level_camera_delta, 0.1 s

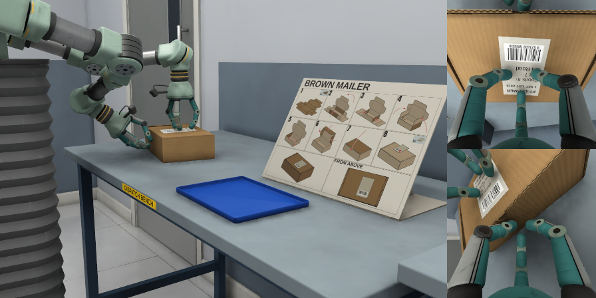R -258 282 1496, 73 62 29, -46 76 -46, 18, tips 0 -17 147, 15 8 147, -15 8 146. L -144 230 1542, 2 100 1, -78 1 63, 43, tips 0 28 147, 22 -14 146, -30 -18 148. Base. Camera 1125, 0 20 98, 100 0 0

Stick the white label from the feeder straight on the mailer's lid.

R500500500500500500501t500500500i500500500m500500500 L480508493499500502502t500500500i501500500m499499502
